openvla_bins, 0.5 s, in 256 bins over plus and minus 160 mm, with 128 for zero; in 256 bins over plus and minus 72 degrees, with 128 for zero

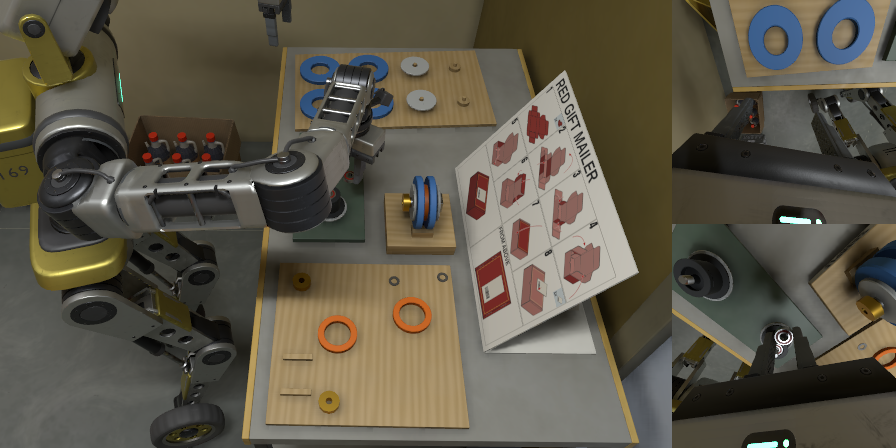R 27 -96 1075, 0 60 80, 86 41 -30, 25. L -126 -444 1286, 0 60 80, -27 77 -57, 83. Base. Camera 909, 0 -60 -80

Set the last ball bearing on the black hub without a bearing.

100 70 162 128 128 128 39 128 128 128 128 128 128 192 128 128 128
